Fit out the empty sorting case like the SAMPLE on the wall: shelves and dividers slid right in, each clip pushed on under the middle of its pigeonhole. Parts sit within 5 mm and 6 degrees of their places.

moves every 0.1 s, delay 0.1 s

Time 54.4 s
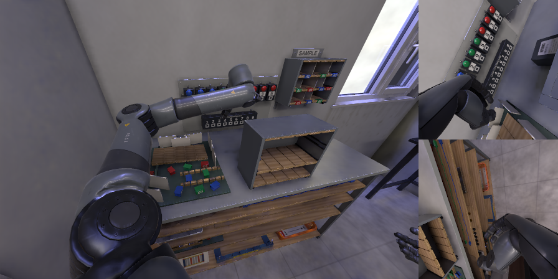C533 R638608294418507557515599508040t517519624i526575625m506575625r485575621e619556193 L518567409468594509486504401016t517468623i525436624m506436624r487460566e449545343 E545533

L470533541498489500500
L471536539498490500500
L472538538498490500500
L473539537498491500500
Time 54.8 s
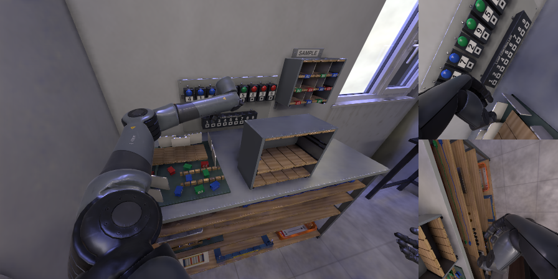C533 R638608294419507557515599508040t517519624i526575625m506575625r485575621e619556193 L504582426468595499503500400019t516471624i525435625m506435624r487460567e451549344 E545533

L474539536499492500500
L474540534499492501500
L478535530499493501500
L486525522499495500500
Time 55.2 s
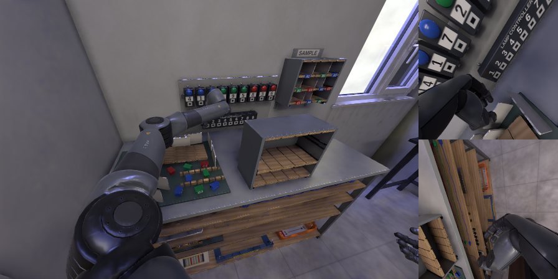C533 R638608294419508557515599508040t517519624i526575625m506575625r485575621e619556193 L492599442468594491517496402019t516471624i525435625m506435624r487460567e462556345 E545533

L492515512
L498506505501499501500
hold
hold
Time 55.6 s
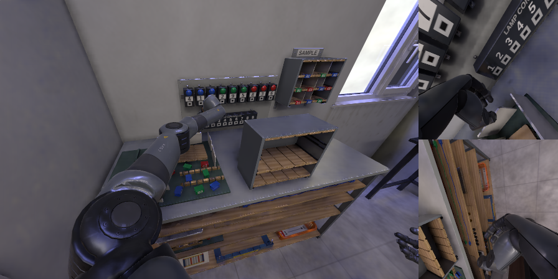C533 R638608294418507557515599508040t517519624i526575625m506575625r485575621e619556193 L487607448468594488523495403020t516471624i525435625m506435624r487460567e474560345 E545533

hold
L501503500
L500508500500501500500
L499513499
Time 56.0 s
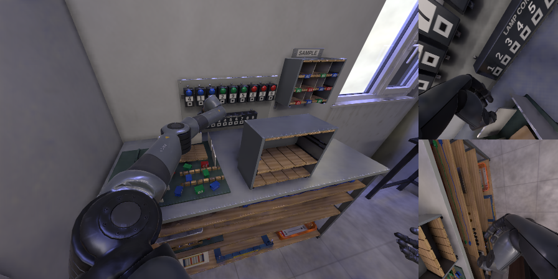C533 R638608294418507557515599508040t517519624i526575625m506575625r485575621e619556193 L488607448468594488523496403020t516471624i525435625m506435624r487460567e474560345 E545533

L497516498
L495517498
L494517498
L496513499
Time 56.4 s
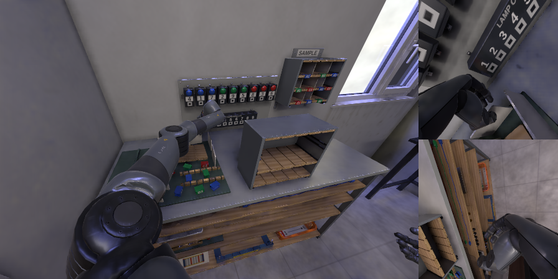C533 R638608294418507557515599508040t517519624i526575625m506575625r485575621e619556193 L486614448468594488522496403020t516471624i525435625m506435624r487460567e472563345 E545533

L497508499
hold
L500501499
hold
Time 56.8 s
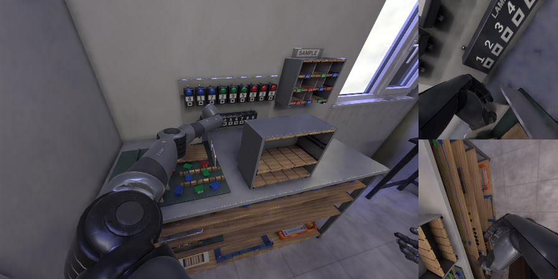C533 R638608294418507557515599508040t517519624i526575625m506575625r485575621e619556193 L485618447468594488522496402020t516471624i525435625m506435624r487460567e470565345 E545533

Lt500494500i500505500m500504500
hold
Lm500504500
Lt500495500i500505500m500504500
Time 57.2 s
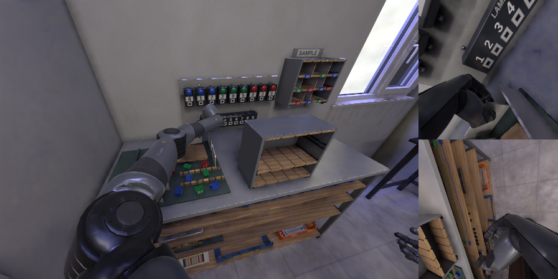C533 R638608294418507557515599508040t517519624i526575625m506575625r485575621e619556193 L485618447468594488522495402011t516466624i525439625m506438624r487460567e470565345 E545533

Lt500496500i500505500m500504500
Lt500495500i500505500m500504500
Lt500495500i499505500m500504500
Lt501500500i500501500m500504501
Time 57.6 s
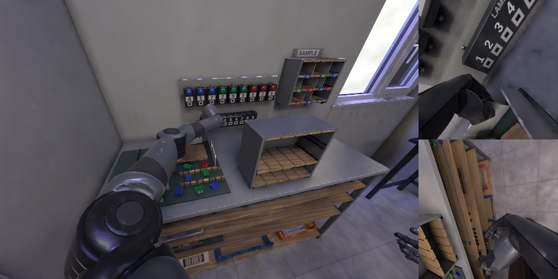C533 R638608294418507557515599508040t517519624i526575625m506575625r485575621e619556193 L485618447468594488522496402002t516462624i524444625m506443624r487460567e470565345 E545533

Li500500499m500505500
Lt501497499i500503499m500501500
Lt501488496i499506498m500502498r500500499
Lt501481493i499510497m500504496r500500497
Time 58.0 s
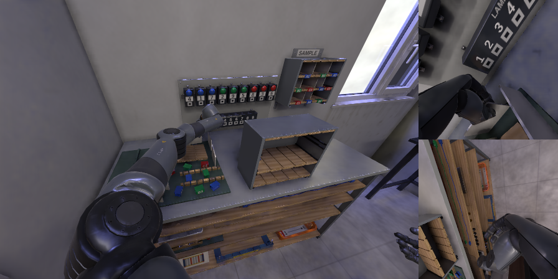C533 R638608294418507557515599508040t517519624i526575625m506575625r485575621e619556193 L485618447468594488522496402002t517463624i524444625m506446625r487460567e470565345 E545533

Lt502477491i499512495m500508495
Lt503479492i499512496r500500497
Lr500500497
Lr500500497
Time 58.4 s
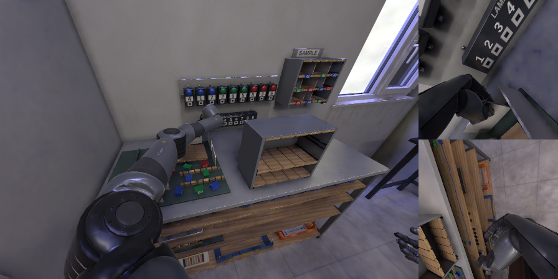C533 R638608294418507557515599508040t517519624i526575625m506575625r485575621e619556193 L485618447468594488522495402000t516460623i524445625m506445624r487460563e470565345 E545533

Lr500500497
hold
Lr500500497
L500495500
L500488500e496491500
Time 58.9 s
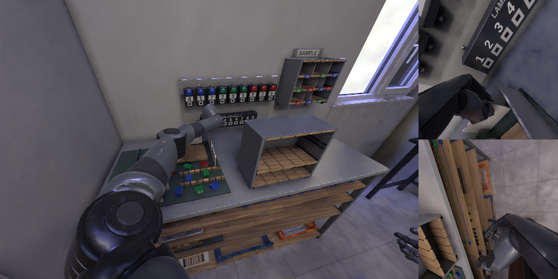C533 R638608294418507557515599508040t517519624i526575625m506575625r485575621e619556193 L485618447468594488522495402000t516460623i524446625m506445624r487460560e470565345 E545533

L503476497500503501500i499512495r500499499
L508461493500508503500
L514451487499514505500
L520446482499518507500r500499499
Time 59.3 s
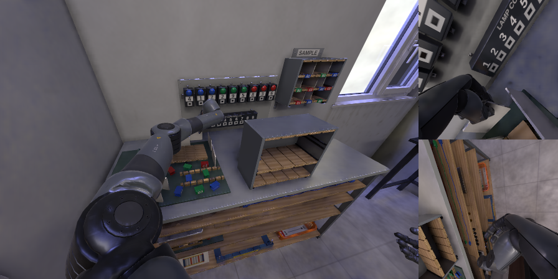C533 R638608294418507557515599508040t517519624i526575625m506575625r485575621e619556193 L487608446465593490516496401000t516460623i524446625m506445624r487459558e465560345 E545533

L524445478498521508500
L525447474498522508500
L525452469498521507500e482477495
L525458461497519505500
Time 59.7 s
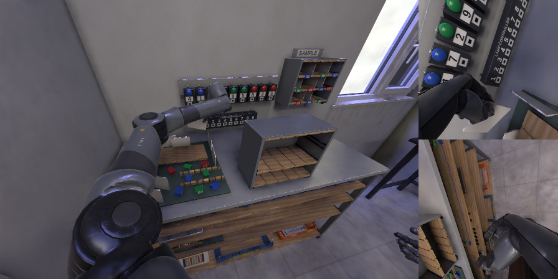C533 R638608294418507557515599508040t517519624i526575625m506575625r485575621e619556193 L496585437454589501486494401000t516460623i524446625m506445624r487458557e455550344 E545533

L525465454496517503500
L525472449496515501500
L525477446496514500500
L524481444496513499500
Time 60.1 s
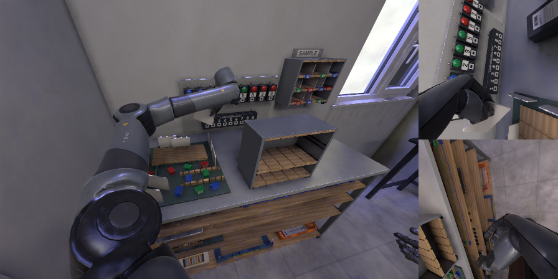C533 R638608294418507557515599508040t517519624i526575625m506575625r485575621e619556193 L507569419451586511461490408000t516460623i524446625m506445624r487458557e447543342 E545533

L523485443496511498500
L522488441496510498500e491489494
L522490441496509497500
L521492441495508497500
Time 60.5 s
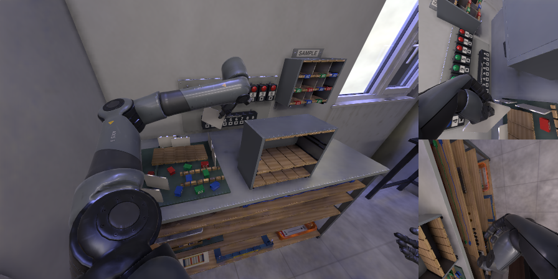C533 R638608294418507557515599508040t517519624i526575625m506575625r485575621e619556193 L517562394455588516445487417000t516460623i524446625m506445624r487458557e441539339 E545533

L521494441495508497500
L522496441495508496500
L523498442495508496500
L524501443496509496500
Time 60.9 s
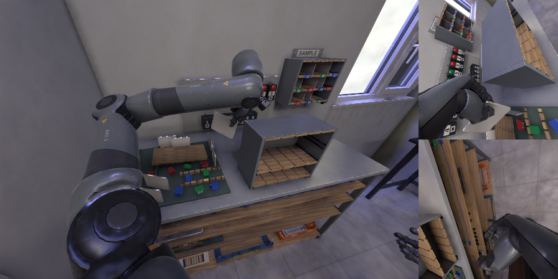C533 R638608294418507557515599508040t517519624i526575625m506575625r485575621e619556193 L526560368461591517434486426000t516460623i524446625m506445624r487458557e441537338 E545533

L528504443496510496500t504481493i499512495r500499500e517500507
L530508444496510496500e522500508
L532513448496510495500e527507510
L535518451497511495500e532511511
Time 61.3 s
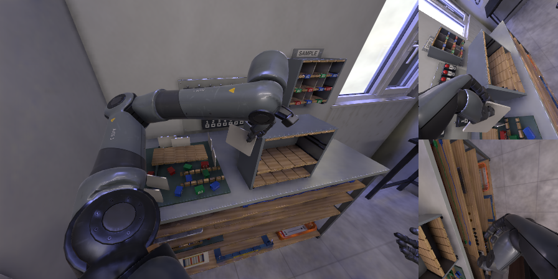C533 R638608294418507557515599508040t517519624i526575625m506575625r485575621e619556193 L537561344469593517424486437000t516460624i524446625m506445624r486457557e448537341 E545533

L537525459497512495500e535514509
L540532467498513495500e533518508
L541539478499513495500
L540544489500513495500
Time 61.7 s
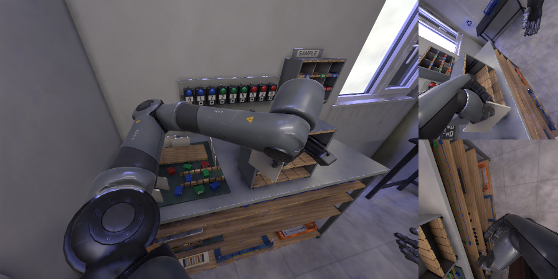C533 R638608294418507557515599508040t517519624i526575625m506575625r485575621e619556193 L556574324480596519412491454000t516461624i524446625m506445624r486457557e466545345 E545533

L539548496501513496500
L539549502502512496500
L539549504502511495500
L538549505502511495500
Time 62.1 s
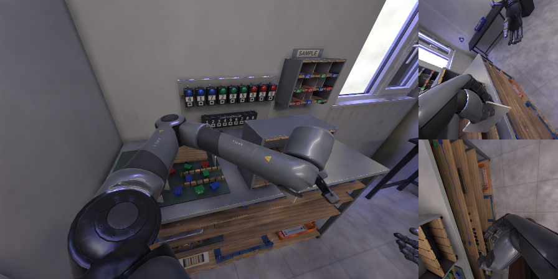C533 R638608294418508557515599508040t517519624i526575625m506575625r485575621e619556193 L572592322488596523405495469000t516461624i524446625m506445624r486457557e473555346 E545533

L531543510502510496500e510522497
L521533520501508497500e502514498
L510519525501505497500e493507500
L501509521e491501501
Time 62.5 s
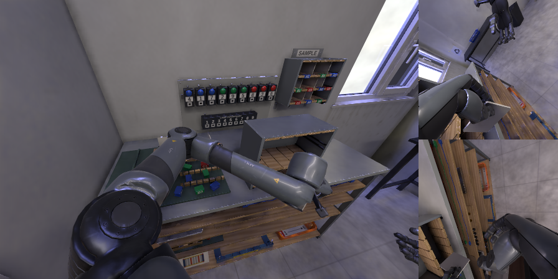C533 R638608294418507557515599508040t517519624i526575625m506575625r485575621e619556193 L585610326496596526401501483000t516461624i524446625m506445624r486457557e478564345 E545533

L497502513
L498499506
hold
L500500501
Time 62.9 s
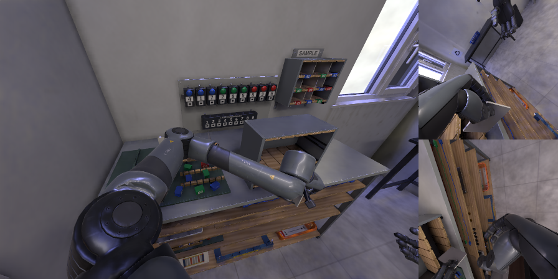C533 R638608294418507557515599508040t517519624i526575625m506575625r485575621e619556193 L586612332498596527401503485000t516461624i524446625m506445624r486457557e476564345 E545533

hold
L500500501500498500500i499513495m500508497
L501500502500496499500
L502500503500495498500
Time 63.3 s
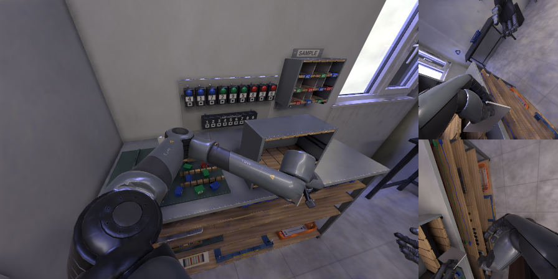C533 R638608294418507557515599508040t517519624i526575625m506575625r485575621e619556193 L586612333498596527402503482000t516461624i524446625m506445625r486457557e476565345 E545533

L502500504499494498500
L501500504499495499500
L500500505
L499500505
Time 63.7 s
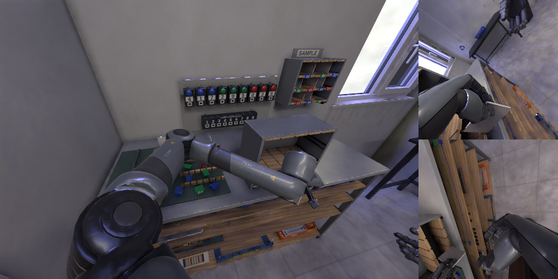C533 R638608294418507557515599508040t517519624i526575625m506575625r485575621e619556193 L586612334498597525403505476000t516461624i524446625m506445625r486457557e477566344 E545533

L498499505
L498498505
L499497503
L500498502
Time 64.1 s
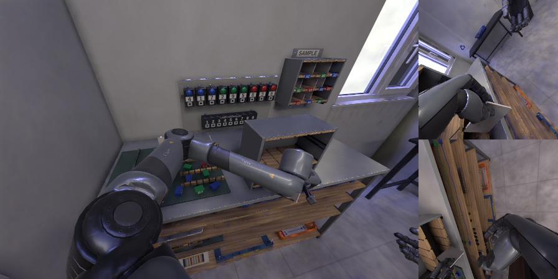C533 R638608294418507557515599508040t517519624i526575625m506575625r485575621e619556193 L586612337498597526403505476000t516461624i524446625m506445625r486457557e476565345 E545533

L500499502501500500500
L499501503502500500500
L498503503503500500500
L498504503503500501500
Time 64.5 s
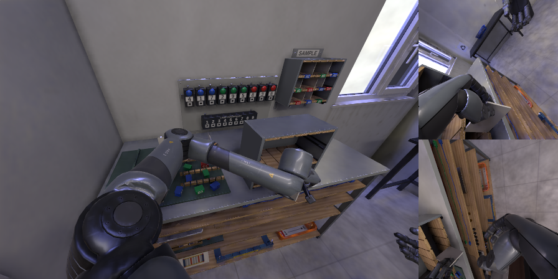C533 R638608294418507557515599508040t517519624i526575625m506575625r485575621e619556193 L586612338498596527403505476000t516461624i524446625m506445625r486457557e475565345 E545533

L499504503503500501500
L500502503503500501500
hold
hold
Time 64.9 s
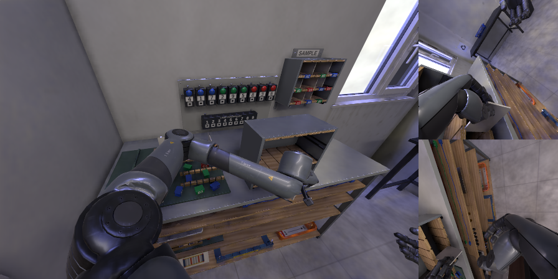C533 R638608294418507557515599508040t517519624i526575625m506575625r485575621e619556193 L585613339497595531403505476000t516461624i524446625m506445625r486457557e476566345 E545533

hold
L499500503
L498500508
L496501515
L495501520501500500500
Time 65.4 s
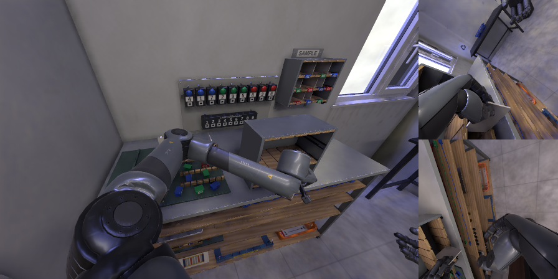C533 R638608294418507557515599508040t517519624i526575625m506575625r485575621e619556193 L585613342497595531403505476000t516461624i524446625m506445625r486457557e475565345 E545533

L495500523
L495500522
L495500517
L497501511501500500500t503485495i499510496m500506497
